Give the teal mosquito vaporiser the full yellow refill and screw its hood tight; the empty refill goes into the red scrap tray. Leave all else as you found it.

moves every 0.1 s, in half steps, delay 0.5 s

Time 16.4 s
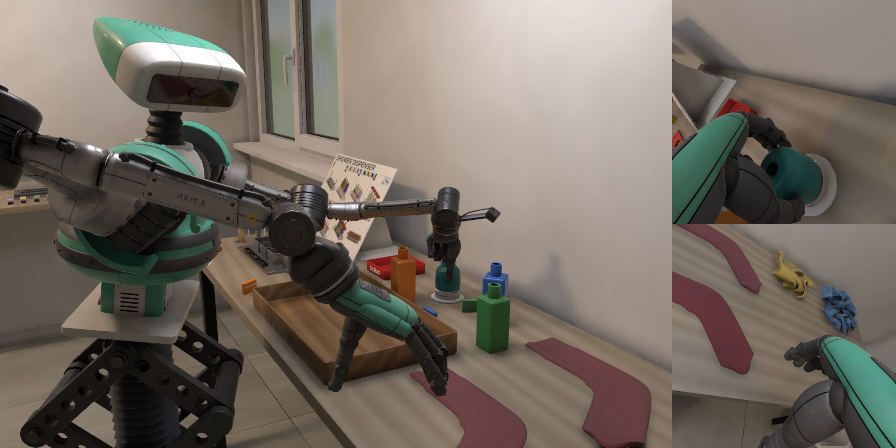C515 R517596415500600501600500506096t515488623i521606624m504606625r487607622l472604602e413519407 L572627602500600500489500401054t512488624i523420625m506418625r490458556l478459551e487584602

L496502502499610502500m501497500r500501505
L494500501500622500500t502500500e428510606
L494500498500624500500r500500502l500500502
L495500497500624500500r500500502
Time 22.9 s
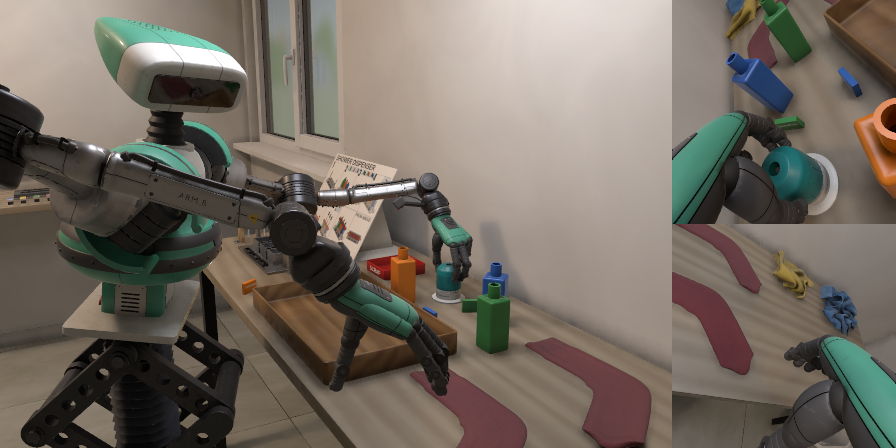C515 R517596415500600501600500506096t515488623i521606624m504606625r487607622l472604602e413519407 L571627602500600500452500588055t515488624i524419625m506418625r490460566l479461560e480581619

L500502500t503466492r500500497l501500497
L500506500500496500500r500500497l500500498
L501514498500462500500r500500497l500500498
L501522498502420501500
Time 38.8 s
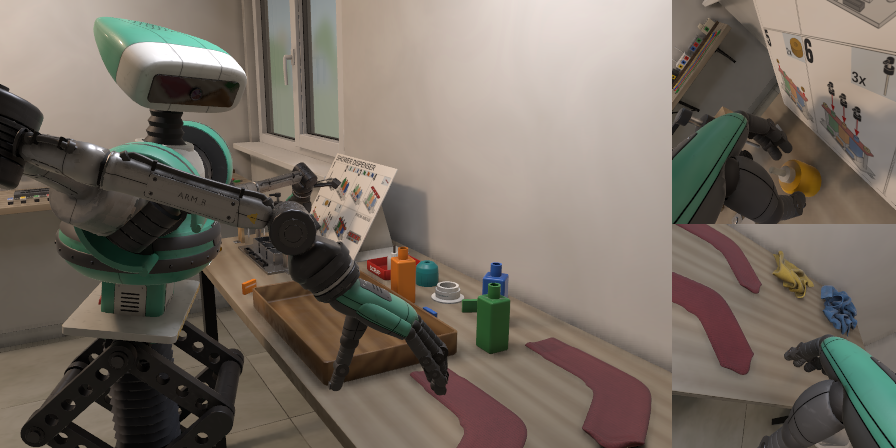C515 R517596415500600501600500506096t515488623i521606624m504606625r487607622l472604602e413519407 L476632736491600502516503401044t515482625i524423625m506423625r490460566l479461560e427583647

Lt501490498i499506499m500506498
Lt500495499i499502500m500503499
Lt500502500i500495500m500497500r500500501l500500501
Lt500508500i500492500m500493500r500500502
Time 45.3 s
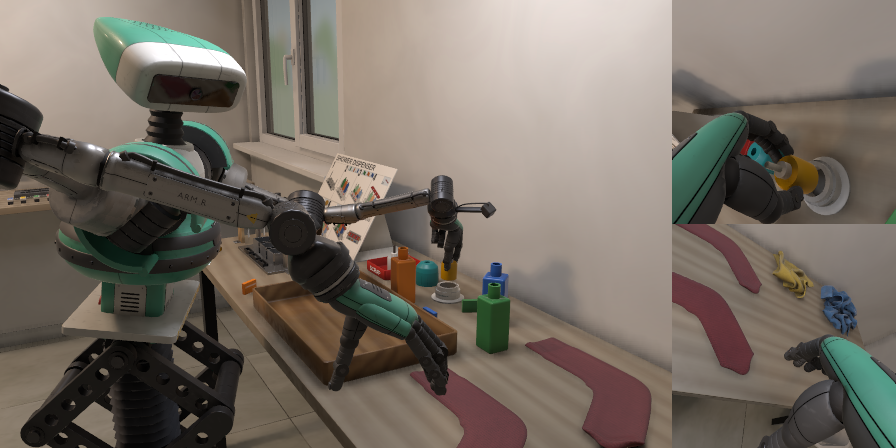C515 R517596415500600501600500506096t515488623i521606624m504606625r487607622l472604602e413519407 L572620602493600507461503408033t515476624i524428625m506428625r490458556l478458551e485588602

L500528500
L500526500e497502501
L498524499e498502503
L499514502
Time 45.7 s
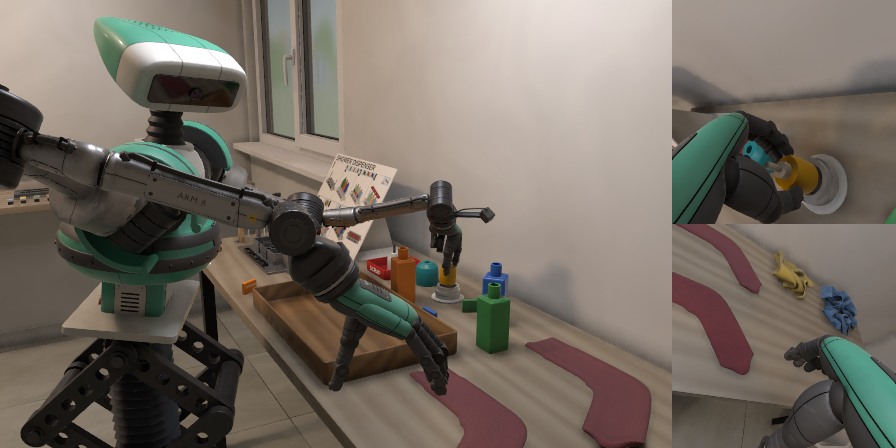C515 R517596415500600501600500506096t515488623i521606624m504606625r487607622l472604602e413519407 L571624602493600506461503408033t515476624i524428625m506428625r490458556l478458551e484590602

hold
L500502500
hold
Lt501490498i499505499m500505499
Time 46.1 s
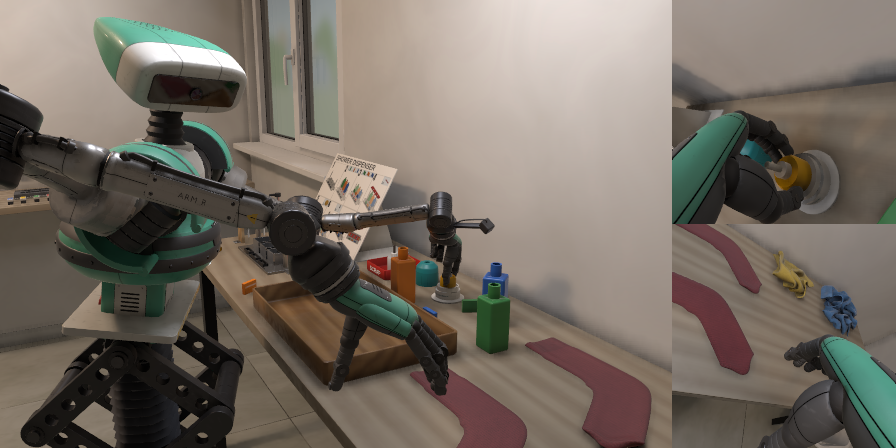C515 R517596415500600501600500506096t515488623i521606624m504606625r487607622l472604602e413519407 L571630602493600506461503408033t515476624i524428625m506428625r490458556l478458551e483592601

Lt501497500i500502500m500502500
L500500500t500501500i500499500m500499500
Lt500501500i500499500m500499500
Lt500502500i500498500m500498500
Lt500502500i500497500m500498500
L500498500t500507500i500494500m500494500r500501501l500501501
L500484500t500510500i500494500m500494500r500503503
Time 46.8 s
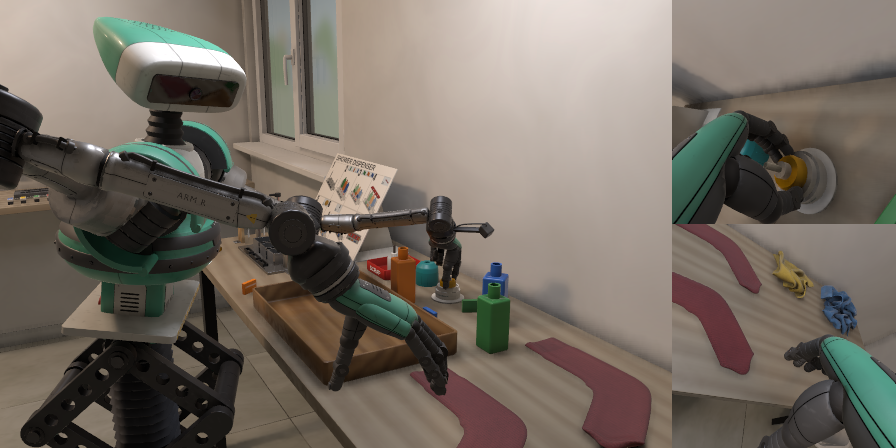C515 R517596415500600501600500506096t515488623i521606624m504606625r487607622l472604602e413519407 L571631602493600506461503408035t515477624i524427625m506427625r490458556l478458551e483592601

L499466502t500505500i500499500m500499500r500502506l501502505
L496444514498506499500t500506500i500496500m500496500l501501504
L491434532498516499500t500509500i500491500m500491500r500500504
L481450564495532497500t500512500i500487500m500487500l500500502
L472478589492544497500i500490500r500500502
L468494599491550496500r500500502l500500502
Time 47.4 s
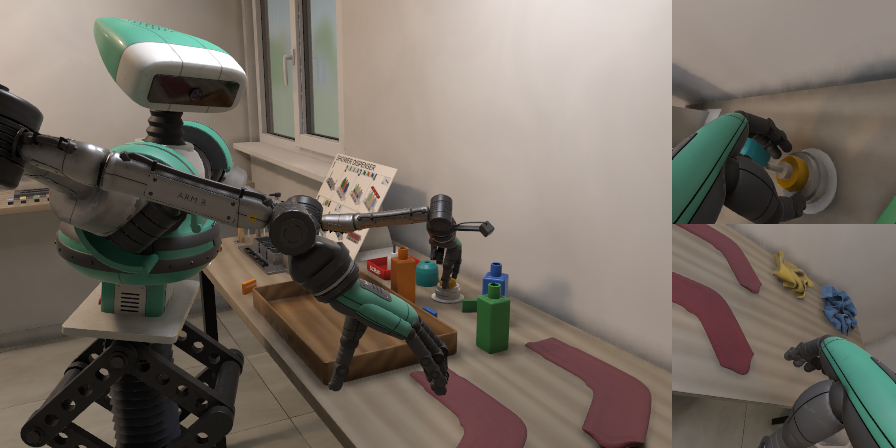C515 R517596415500600501600500506096t515488623i521606624m504606625r487607622l472604602e413519407 L571630602493600506461503408050t515485624i524421625m506421625r490460558l478459552e483591601

L473494592492546494500r500500502l500500502
L477494571493536496500r500500502
L485496548497524498500l500500501
L493498522498512499500l500500501
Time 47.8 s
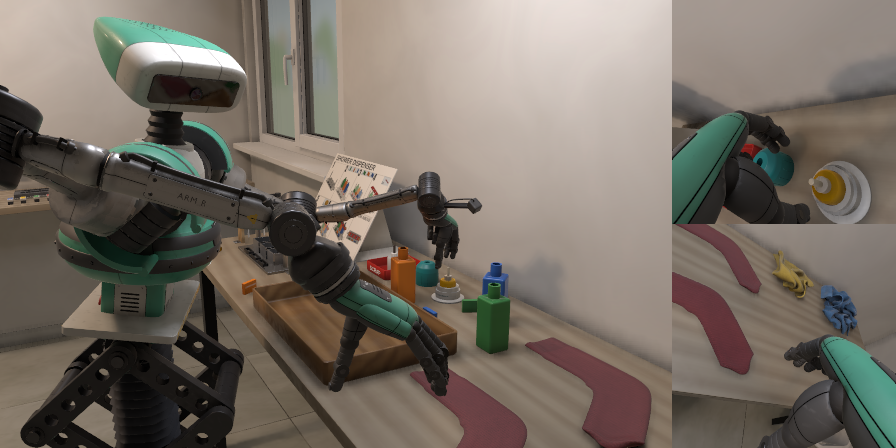C515 R517596414500600501600500506096t515488623i521606624m504606625r487607622l472604602e413519407 L569619611496600505448502415070t515496624i524411625m507410625r490460563l479460556e480590610

hold
hold
L500500500500500500500l501501501
hold
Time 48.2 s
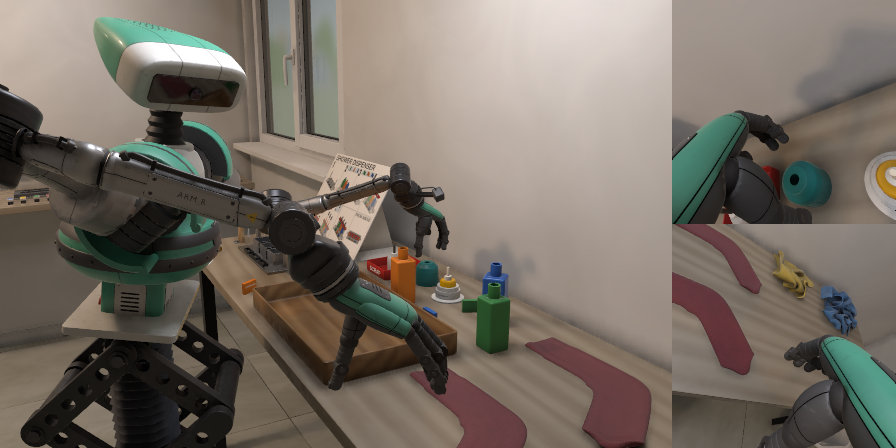C515 R517595415500600501600500506096t515488623i521606624m504606625r487607622l472604602e413519407 L564618628499600500425500434076t515498624i524408625m506408625r490460566l478460558e465592627

L499508502t500497500i500502500m500501500e497496505
L497526501t501492500i500504500m500504500r500499498l500500498
L498544499t500499500i500501500m500501500r500499500l500499500
L498560499t500490500i500506500m500506500r500500499l500500499
L498560499t500501500i500502500m500502500r500500501l500500501
L498552499t500501500
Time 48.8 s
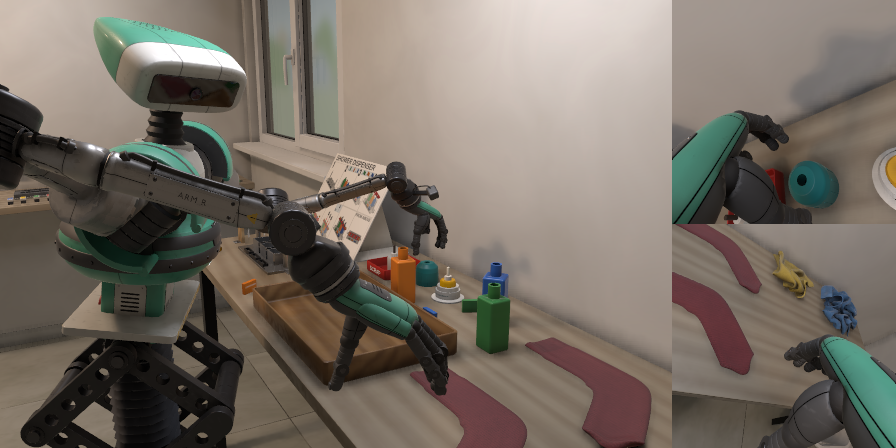C515 R517596415500600501600500506096t515488623i521606624m504606625r487607622l472604602e413519407 L563618629500600500423500437076t515498624i524408625m506408625r490460566l479461560e462591629

L500534500t500498500i500504500m500504500
L500518500t500495500i500505500m500509500
Lt500496500i500505500m500505500
Lt500496500i500505500m500505500
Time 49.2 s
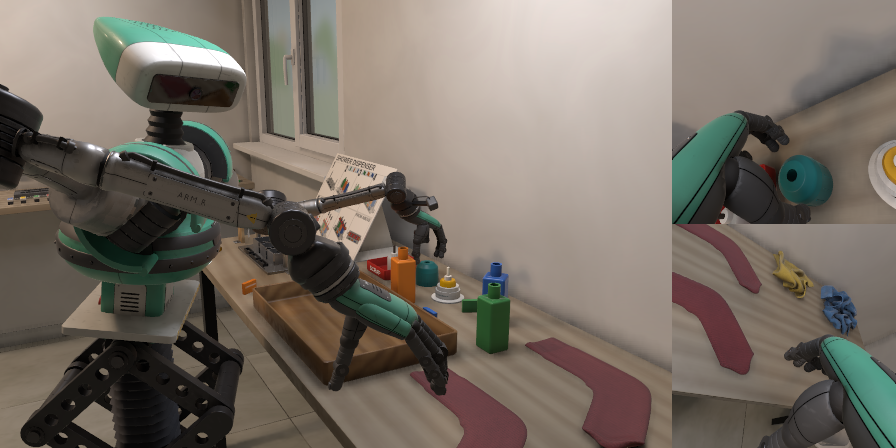C515 R517596415500600501600500506096t515488623i521606624m504606625r487607622l472604602e413519407 L563626629500600500423500436067t515493624i524411625m506411625r490459565l479461559e461593629

Lt500501500i500505500m500499500
Lt500495500i500502500m500503500
Lt501481498i499507499m500509498r500500498l500500498
Lt502469494i499512498m499514496r500500497l501500497
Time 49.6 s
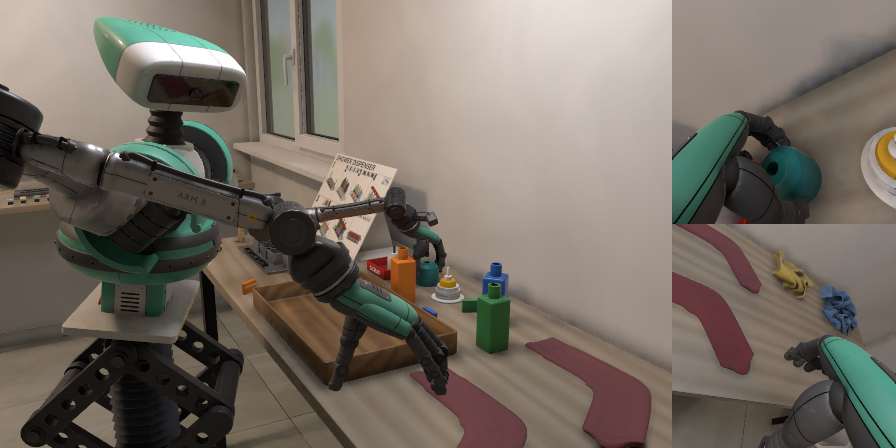C515 R517596415500600501600500506096t515488623i521606624m504606625r487607622l472604602e413519407 L563634629500600500423500436059t515490624i524416625m506417625r490460566l479461560e460595628

Lt502467493i499515498m499516496
Lt502466492i498517498m500518496r500500497l501499497
Lt502468493r500500497
Lt502470493i498515497m500517496l500500498
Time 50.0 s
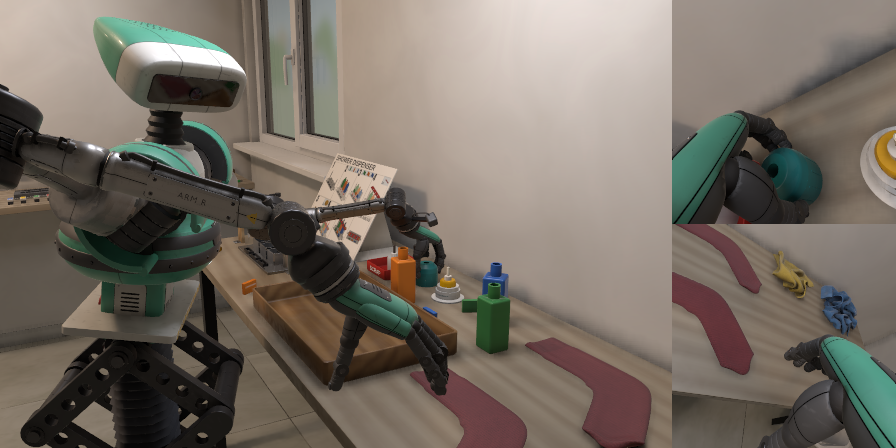C515 R517596415500600501600500506096t515488623i521606624m504606625r487607622l472604602e413519407 L563634629500600500423500436055t515490625i524420625m506419625r490460566l479461560e460595628

Lt502473495i499513498m500515497r500500497l500500498
L500490500t501478496i499510498m500512497l500500498
L500474500t501480497i499509499m500511498r500499497l500499498
L503452488500488500500t501482497i499508499m500510498l500499498
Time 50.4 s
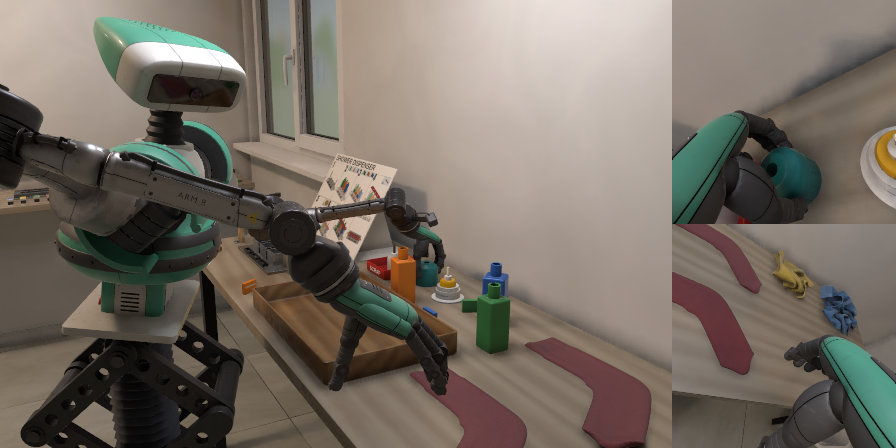C515 R517596415500600501600500506096t515488623i521606624m504606625r487607622l472604602e413519407 L563634629500600500423500436052t515487624i524422626m506419625r490460562l479460556e460595628

L510432466500464500500t501482498i499507499r499499498
L518422444500444500500i499508499l500499499
L523422433500434500500t501479497i499509499m500511498r499499499l500499499
L526436421500432500500t502477496i498510498m500512497
L528456411500434500500t502476496m500513497r500498499
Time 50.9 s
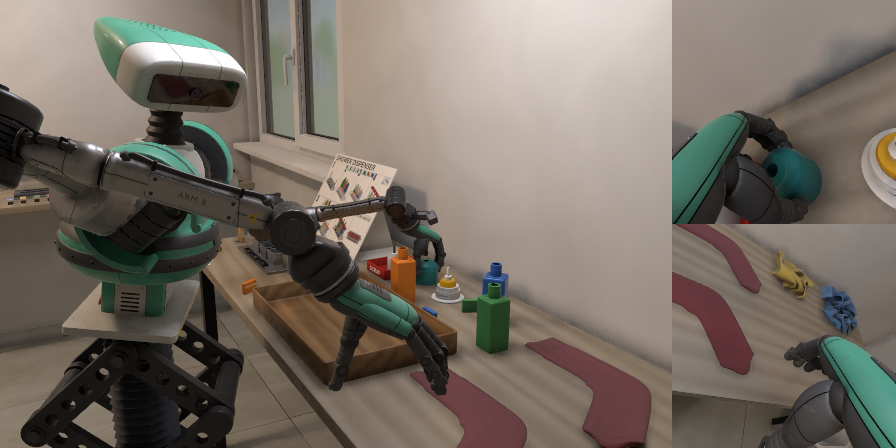C515 R517596415500600501600500506096t515488623i521606624m504606625r487607622l472604602e413519407 L563632629500600500423500436052t515488624i524422625m506420625r491459558l479460553e460595628

L525474416502444501500
L519484436502460501500t502475496i499511499
L511490462500476500500
L506494484500490500500
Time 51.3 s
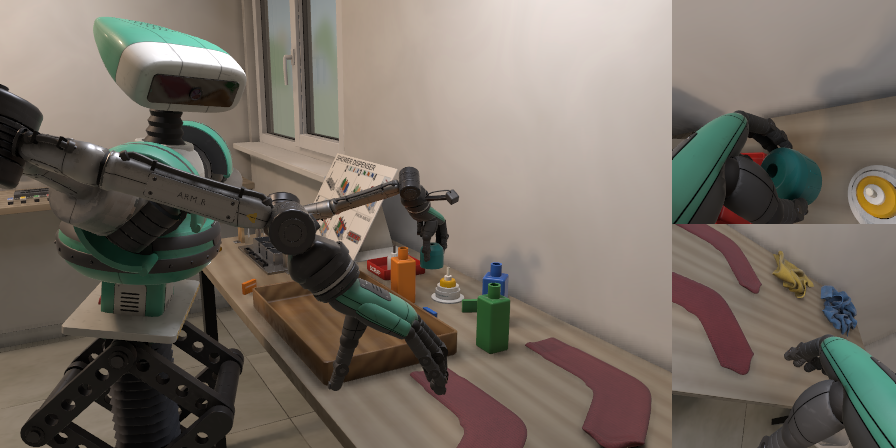C515 R517596415500600501600500506096t515488623i521606624m504606625r487607622l472604602e413519407 L566618620500600499448500415052t515488624i524422625m506420625r490458557l478458551e472592619

hold
L499500502
hold
L500508500
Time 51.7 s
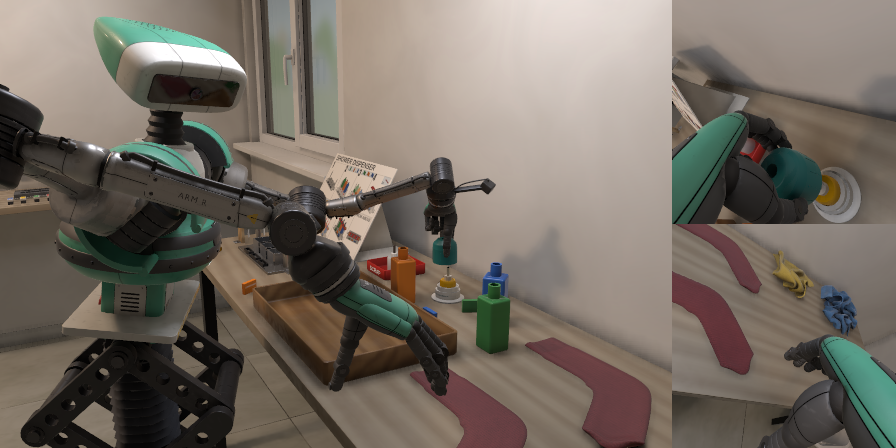C515 R517596415500600501600500506096t515488623i521606624m504606625r487607622l472604602e413519407 L571611604500600500485500401052t515488624i524422625m506420625r490457556l478458551e487585601

L504520501t501476496
L506536499503500499500e498506499
L503550495508500498500
L499552494510500499500
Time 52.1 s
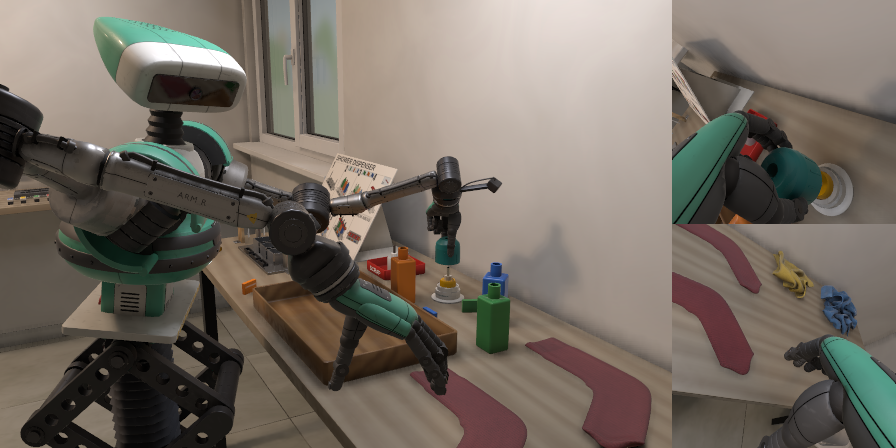C515 R517596415500600501600500506096t515488623i521606624m504606625r487607622l472604602e413519407 L572611602500600500489500401052t515488624i524422625m506420625r490457556l478458551e488584598

L499544494508500498500
L499530494508500498500
L498520492514500497500
L498510492514500497500
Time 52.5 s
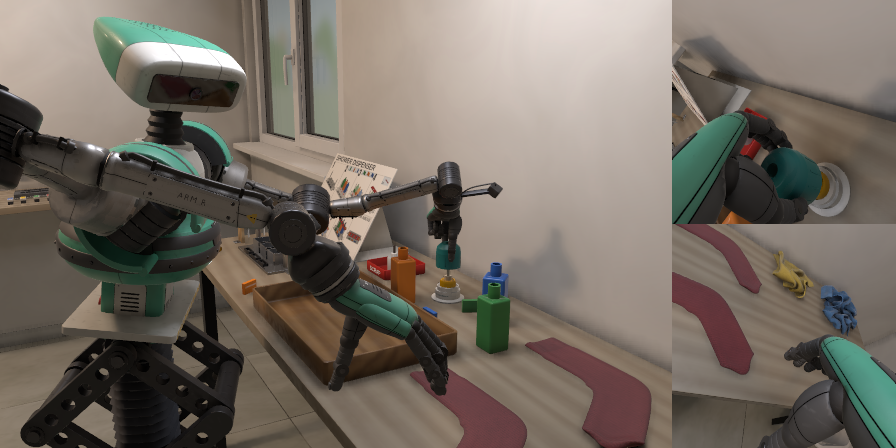C515 R517596415500600501600500506096t515488623i521606624m504606625r487607622l472604602e413519407 L572615602500600501489501401052t515488624i524422625m506420625r490457556l478458551e488584598

L499506494
L499504502
L500504507497500501500
L501504510492500502500
